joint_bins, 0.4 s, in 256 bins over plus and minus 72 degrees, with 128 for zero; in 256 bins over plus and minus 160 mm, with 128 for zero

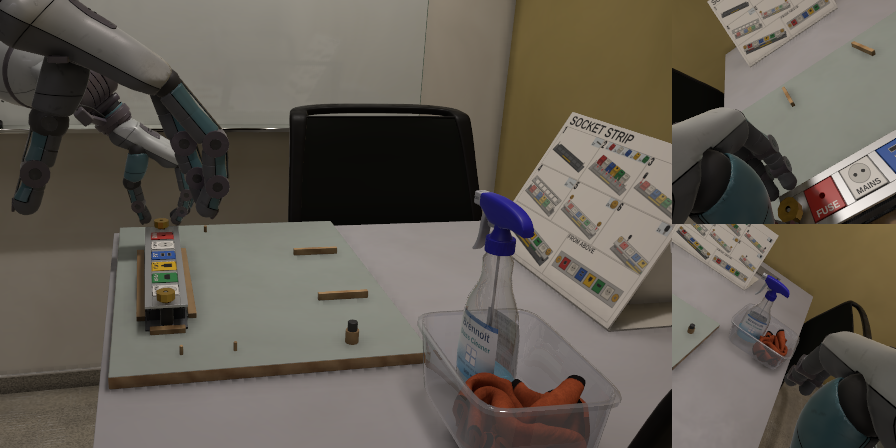R joints 109 71 -40 129 -104 98 -130, 613 -323 312, 0 0 -100, 100 0 0, 119, tips 21 -14 152, 30 130 154, 6 130 155. L joints 138 79 -106 128 57 -62 60, 656 344 86, 1 -1 -100, -100 -2 -1, 32, tips 22 -32 153, 34 -85 154, 9 -84 154. Torso joints 276. Base. Camera 638 -946 487, 24 92 -31, 97 -24 5

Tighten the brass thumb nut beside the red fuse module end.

128 128 128 128 128 128 128 255 128 128 128 128 128 128 128 128 128 125 110 130 128 124 79 201 67 128 128 128 128 128 128 128 128 128 129 128 128 128
